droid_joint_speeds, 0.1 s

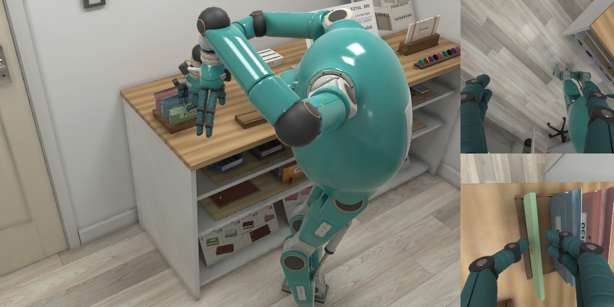R joints 83 39 -70 93 60 -87 113, 542 -85 100, 32 -9 -94, 70 -65 30, 22, tips 0 -20 145, 12 19 146, -12 19 147. L joints -28 109 74 113 -59 111 -50, 283 388 393, 0 1 -100, 1 -100 -1, 126, tips 0 75 145, 12 -74 147, -12 -74 147. Torso joints 470. Base. Camera -39 1378 1059, 21 -77 -60, -96 -28 2

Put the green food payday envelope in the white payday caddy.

[-0.03, -0.02, -0.02, -0.02, -0.04, 0.03, 0.00, 0.83, 0.000, 0.000, 0.000, 0.000, 0.000, 0.000, 0.000, 0.000, 0.000, 0.00, 0.00, 0.00, 0.00, 0.00, 0.00, 0.00, 0.00, 0.000, 0.000, 0.000, 0.000, 0.000, 0.000, 0.000, 0.000, 0.000, 0.000, 0.000, 0.000, 0.00]
